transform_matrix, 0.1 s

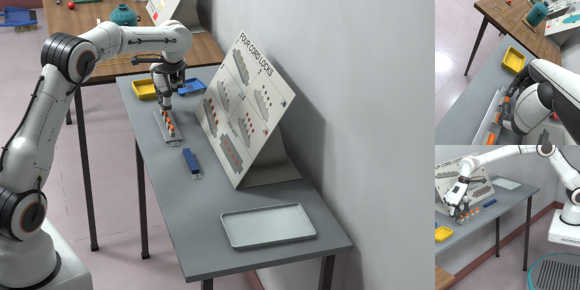R 657 338 33, -2 -12 -99, 35 93 -12, 4, tips 25 48 155, 25 84 157, 9 62 97, -14 59 86, -31 57 79. Base. Camera -268 -1226 1077, 49 68 -55, 82 -58 1
matrix: -0.938 0.346 -0.024 0.657 0.346 0.931 -0.119 0.338 -0.019 -0.120 -0.993 0.033; gripper: 0.004; thumb: 0.025 0.048 0.155; index: 0.025 0.084 0.157; middle: 0.009 0.062 0.097; ring: -0.014 0.059 0.086; little: -0.031 0.057 0.079
base: 0.000 0.000 0.000

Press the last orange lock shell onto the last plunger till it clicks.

matrix: -0.936 0.352 -0.023 0.657 0.352 0.926 -0.137 0.338 -0.027 -0.137 -0.990 0.032; gripper: 0.001; thumb: 0.024 0.049 0.154; index: 0.025 0.083 0.156; ring: -0.014 0.058 0.086; little: -0.030 0.057 0.079
